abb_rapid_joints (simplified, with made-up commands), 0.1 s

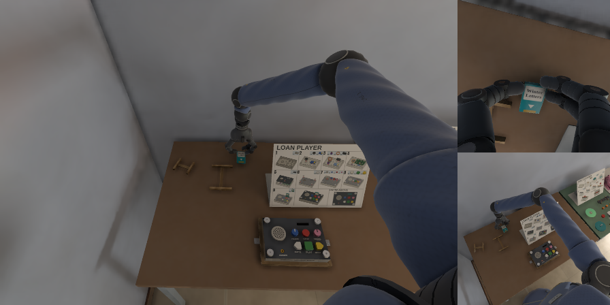R joints 84 24 -124 63 -54 10 -130, 913 -267 37, 0 0 -100, -9 -100 0, 31, tips 0 -28 159, 15 19 157, -15 32 162. Torso joints 909. Base. Camera 137 -24 924, 66 -15 -74, -23 -97 0
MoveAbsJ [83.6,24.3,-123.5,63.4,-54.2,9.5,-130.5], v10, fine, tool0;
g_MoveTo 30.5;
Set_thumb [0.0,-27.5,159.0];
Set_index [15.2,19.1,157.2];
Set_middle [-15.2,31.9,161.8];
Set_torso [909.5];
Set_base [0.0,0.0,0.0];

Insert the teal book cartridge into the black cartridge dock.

MoveAbsJ [83.1,27.0,-119.6,69.2,-56.9,5.3,-116.7], v300, fine, tool0;
g_MoveTo 15.5;
Set_thumb [0.0,-16.9,153.9];
Set_index [15.2,18.4,157.3];
Set_middle [-15.2,15.7,155.4];
